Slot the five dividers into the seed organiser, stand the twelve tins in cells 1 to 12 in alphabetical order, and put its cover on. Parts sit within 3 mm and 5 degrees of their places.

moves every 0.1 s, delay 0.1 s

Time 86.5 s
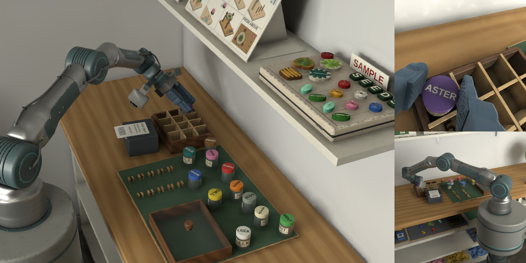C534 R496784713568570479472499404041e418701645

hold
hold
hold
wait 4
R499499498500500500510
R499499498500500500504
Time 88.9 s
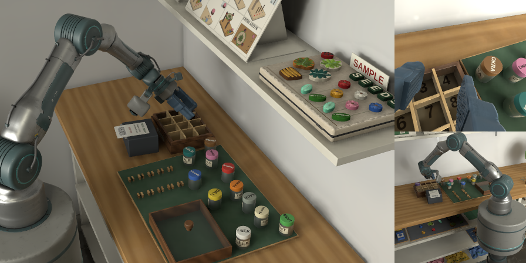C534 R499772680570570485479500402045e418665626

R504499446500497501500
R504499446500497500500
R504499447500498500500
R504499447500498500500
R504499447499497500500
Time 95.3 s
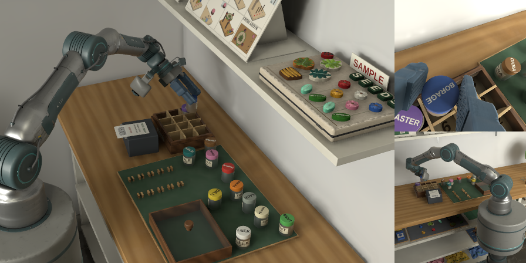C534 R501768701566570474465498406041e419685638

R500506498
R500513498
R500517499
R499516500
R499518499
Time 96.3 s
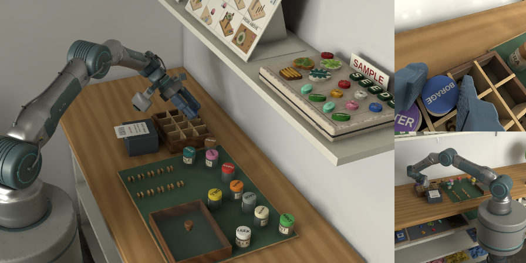C534 R501784701566570474465498406041e421693642

hold
hold
hold
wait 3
R500499498501500500510
R500499498501500500504
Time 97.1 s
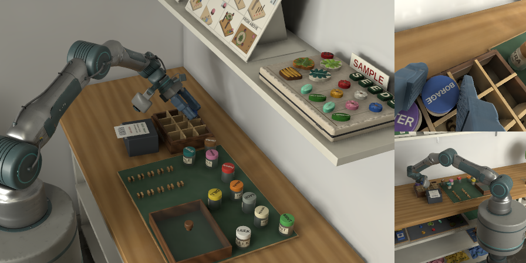C534 R501784701566570474465498406041e421694642

R499499499500500500500
hold
R499499499
hold
R500496498
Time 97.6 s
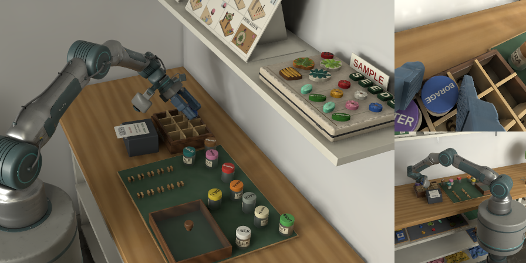C534 R501784701566570474465499406045e421694642

R499491498
R499481497
R500470495
R504469485500498500500
R510478469500493500500
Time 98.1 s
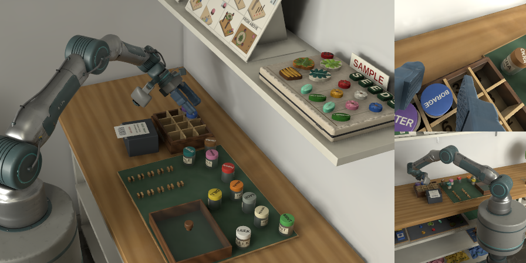C534 R501775700566570474465499406045e420689640

R514489456501490500500
R516496451501490500500
R515499451500490500500
R515500451500490500500
R515498451500490501500
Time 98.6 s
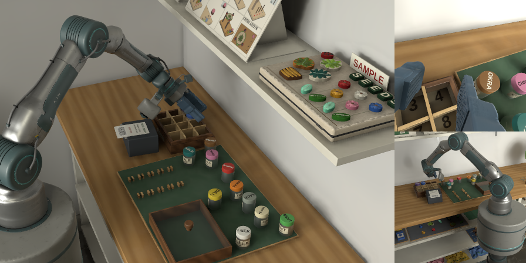C534 R509772677570570487482500402045e423667625

R515498450500490501500
R515499450500490500500
R515499451500490500500
R514499454500491500500
R512499458500490500500
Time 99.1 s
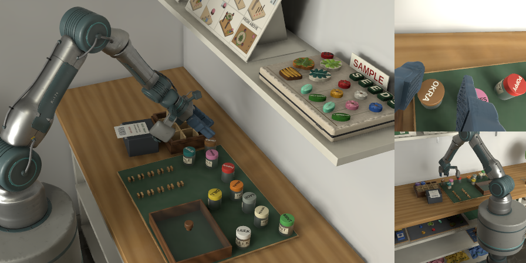C534 R517772652570571502502501400045e427654607

R508501467500492500500
R505502478
R502501489
hold
R499498498
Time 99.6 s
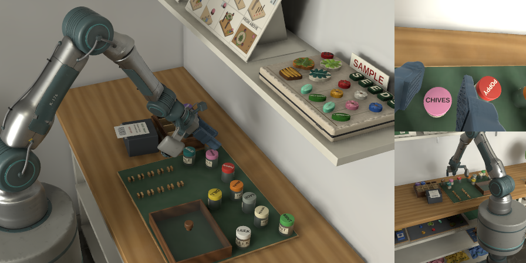C534 R521773639570571508511501401045e431650597

hold
hold
R499508500
R499517501
R499523501
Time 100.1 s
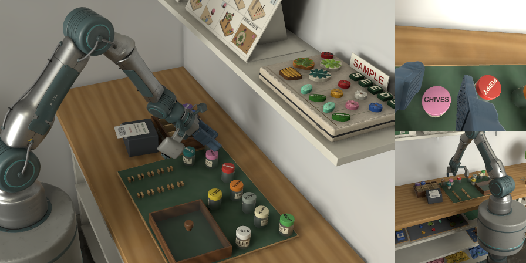C534 R521775639570571508510501401045e431651598

R499521500
R498517500
R498512501
R498507501
hold
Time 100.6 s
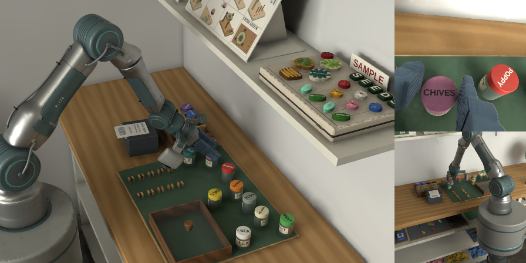C534 R521785640570571508510501401045e436657602

hold
R499498499500500500492
hold
hold
hold
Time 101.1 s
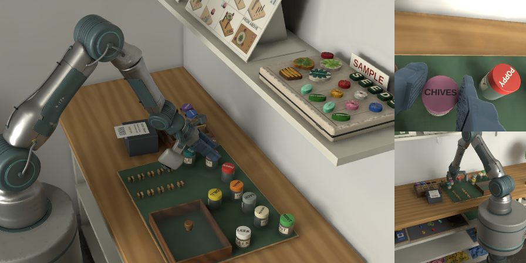C534 R521785640570571508510501401041e437658602

hold
R498498499501500500495
hold
hold
R499499500
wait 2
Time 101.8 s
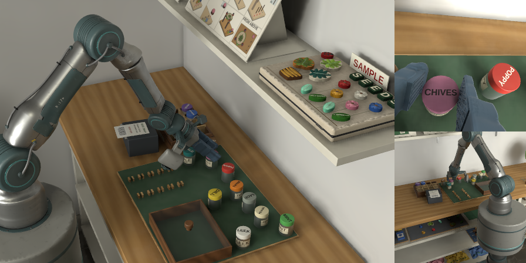C534 R521785640570571508510501401041e437658602

R499492500
R499483499
R499470499
R498462500
R496460510499503499500
R492465521499506499500
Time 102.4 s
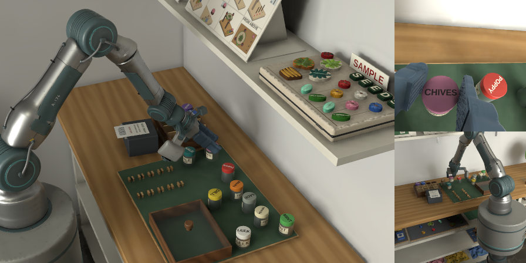C534 R521775640570571508510501401041e432651598

R488479537499510500500
R485491547500512500500
R483499553500514500500
R482499553500514500500
R482498552500514500500
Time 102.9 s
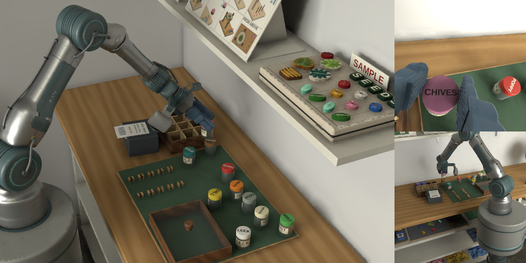C534 R515766659570571494492500400041e425654609

R482498551500513500500
R484500547500513500500
R486501540500513499500
R490503528500508499500
R494504517
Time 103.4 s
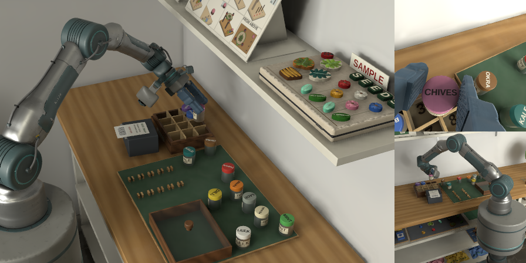C534 R507766685566571475467498406041e422672629

R497502507
R499499501
hold
hold
hold
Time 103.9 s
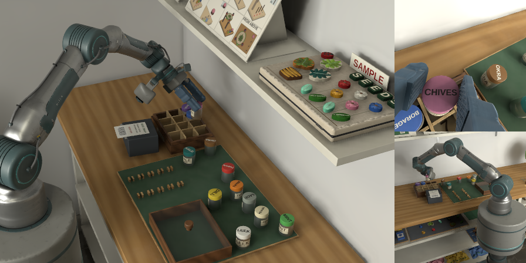C534 R505768690566571474465498406041e422676632

hold
R500506499
R500513499
R500517500
R500516500501500500500
R499518499
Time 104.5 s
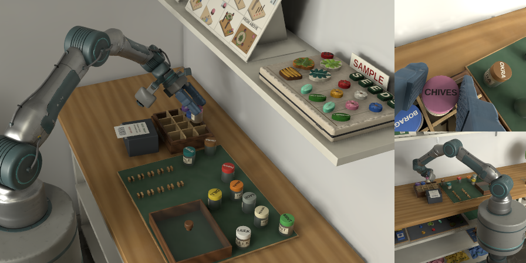C534 R505773690566571474465498406041e422679634

R499520498
R499520499
R499517499
R499509499
R499502499
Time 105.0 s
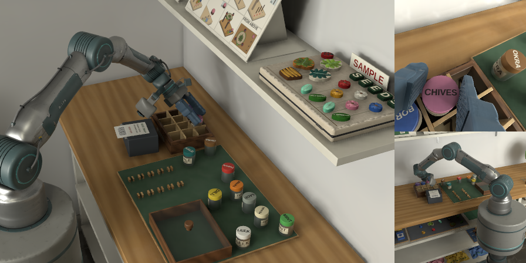C534 R505783690566571474465499406041e424685636

hold
hold
R500499499500500500510
R500499499500500500504
hold
hold
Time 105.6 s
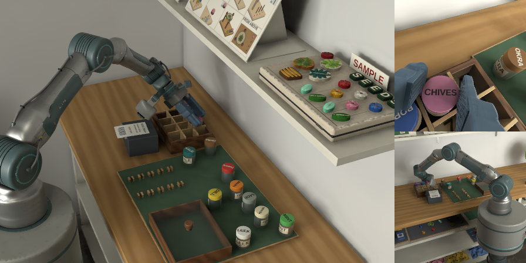C534 R505784690566571475465499406047e424685636

R499496499
R499490499
R499479497
R499468494
R501468482
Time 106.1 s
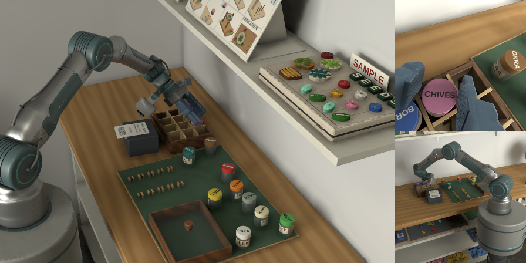C534 R505780690566571475465499406045e423682635

R504479465500499500500
R507491451500498500500
R507496446500498500500
R507498445500498500500
R507499446500498500500
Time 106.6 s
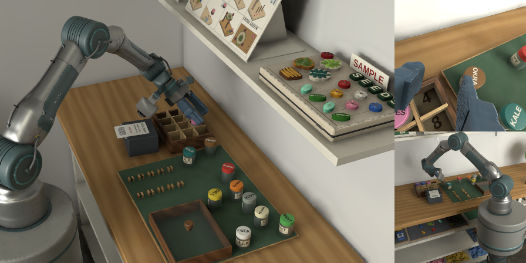C534 R508771671567571477468499405045e424666623

R506499445500498500500
R506499446500498500500
R506499446500498500500
R507499446500498500500
R507499445500498500500
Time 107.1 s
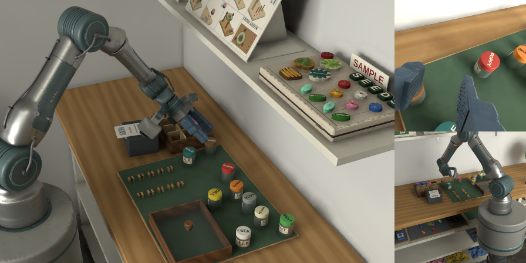C534 R512771643568571481472500404045e426654608

R506499445500498500500
R506498445499498500500
R506498446499498500500
R506499446
R506499446500499499500
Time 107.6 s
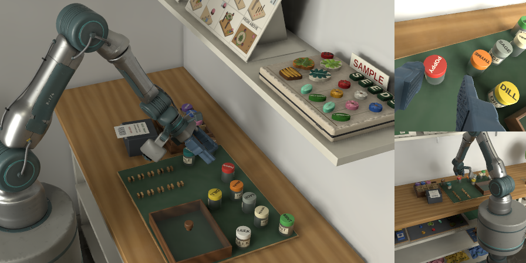C534 R516771614568571484477500403045e429646592

R506499448500498499500
R505499452500498500500
R503500462500498500500
R502501475
R501501487
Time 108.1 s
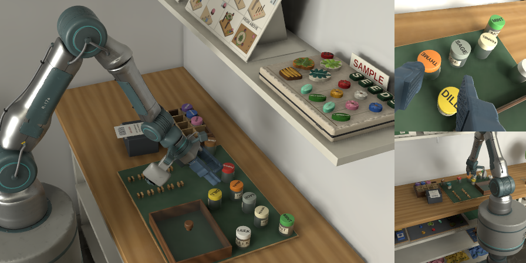C534 R520772589569571487481501402045e431643578

hold
hold
hold
R498499499
R499500499
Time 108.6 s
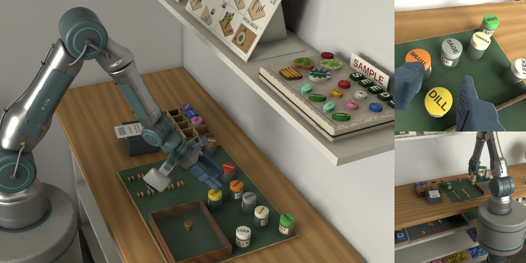C534 R520772586569571487481501402045e432643576

R499508499
R500517498
R499523498
R499522499
R499518501
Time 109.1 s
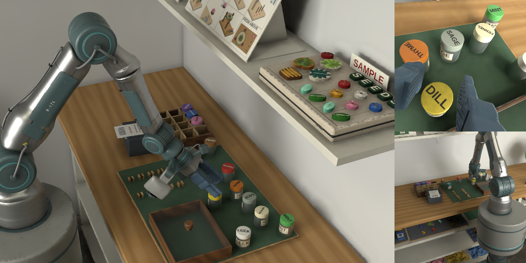C534 R520780585569571487481501402045e437647578

R499513502
R499506501
hold
hold
R498498500500500500492
hold
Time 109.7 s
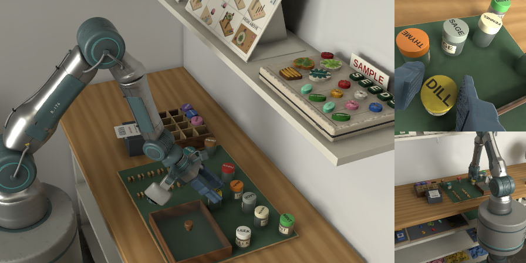C534 R521785586569571487481501402045e442651580

hold
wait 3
R499499499500500500496
hold
hold
R499493500
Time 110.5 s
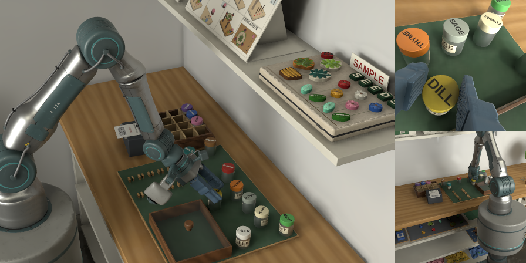C534 R520785586569571487481501402041e441651580

R499485500
R499473500
R498465500
R497460506
R497463515500501500500
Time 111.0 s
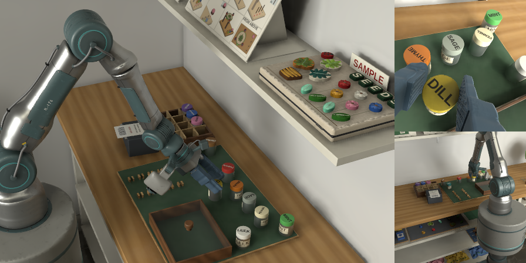C534 R520774586569571487481501402041e435645578

R496476531500502500500
R495490545500503500500
R493498552499503499500
R493498553500502499500
R492498552500502500500
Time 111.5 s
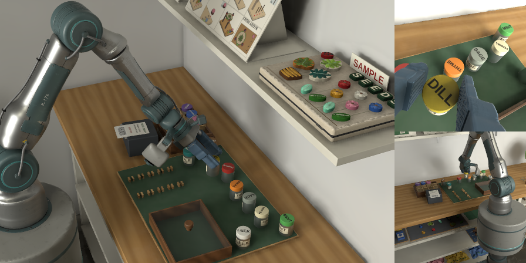C534 R518766607569571483476500403041e427642585

R493498551500502500500
R493499552500502500500
R493498553501502500500
R493498552501502500500
R493498552500502500500
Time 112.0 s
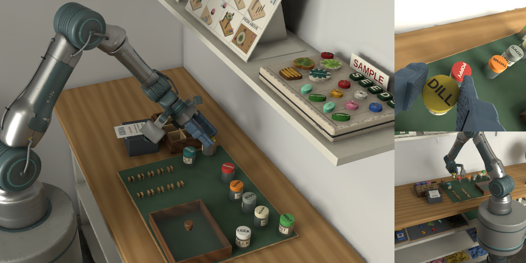C534 R515766635567571480472499404041e425648600

R493499552500502500500
R493499553500503500500
R494498552
R494498551501502499500
R494499547501502499500
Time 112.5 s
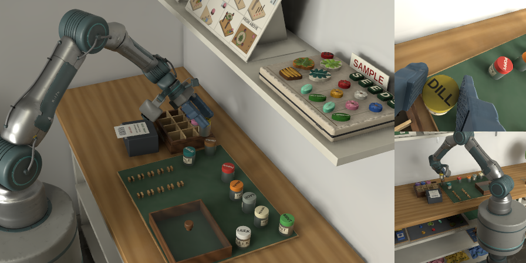C534 R512766662566571476467498406041e424659616

R494501541500502500500
R496503528
R497504516
R499502505
hold
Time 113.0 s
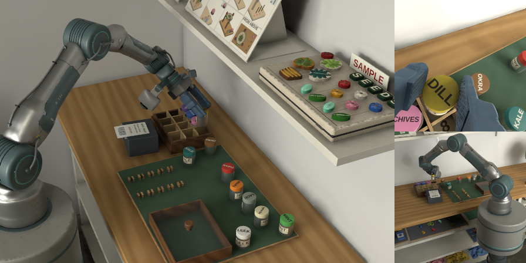C534 R510768679565571474465498406041e424670626

hold
hold
R499506500
R499512500
R500516500
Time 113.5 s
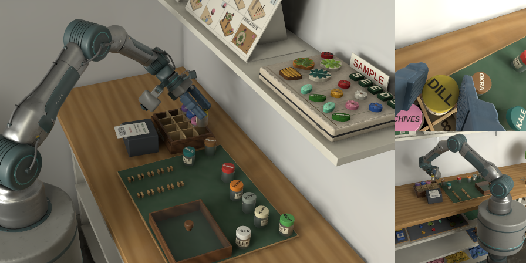C534 R510770679565571474465498406041e424671627

R500517500
R499519500
R499520499
R499520499
R499517499
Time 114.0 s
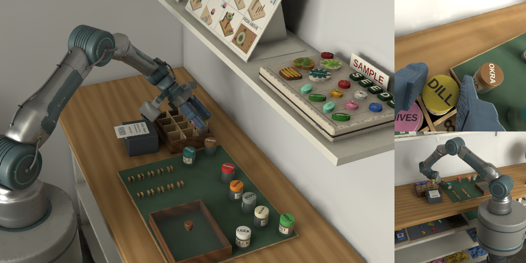C534 R510780679566571474465498406041e426676630

R499509499
hold
R499498499
hold
hold
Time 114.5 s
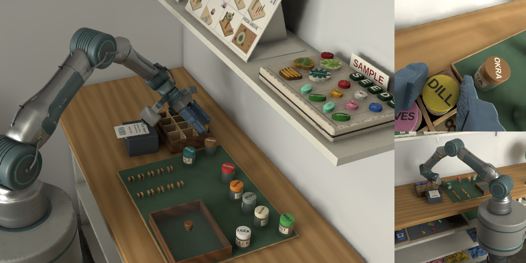C534 R510784679566571474465499406041e427679631

R499499500500500500510
R499499499500500500504
hold
hold
R499497500
R499492499
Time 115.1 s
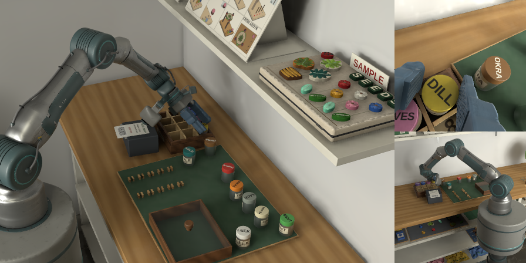C534 R510784679565571474465498406045e427679631

R499485498
R501474494
R503467487
R509474471
R515487457
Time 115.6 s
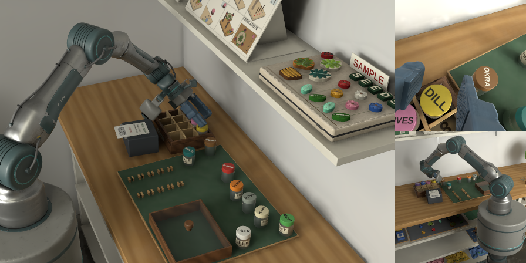C534 R511775676566571474465499406045e426672627

R519497448
R520499447
R519499447501501499500
R519498447
R518498447
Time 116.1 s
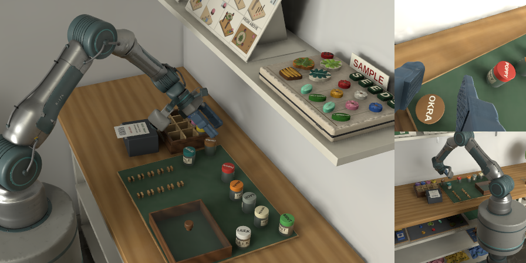C534 R521772651566571475465500406045e431662614

R518499447
R519498447
R519498447
R518498447
R518499447500500500500
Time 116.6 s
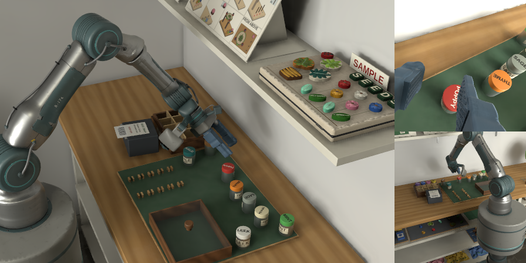C534 R531772624566571475465500406045e437656599

R519498447
R518498447
R518498448
R518498448
R518498447
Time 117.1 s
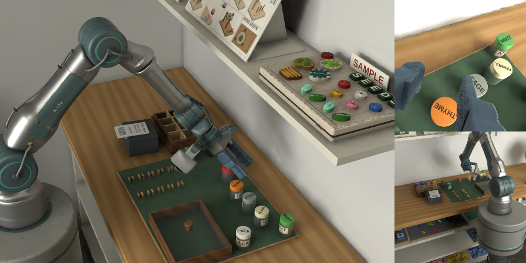C534 R542772596566571476465500406045e442653585

R518498447
R517499451
R515500457
R510500469
R506501481
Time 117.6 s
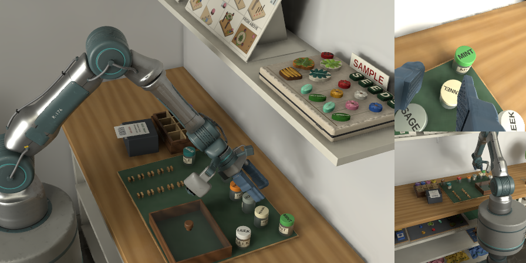C534 R552772570566572476465500406045e448654571

R502500492
hold
hold
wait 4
R498499500
hold
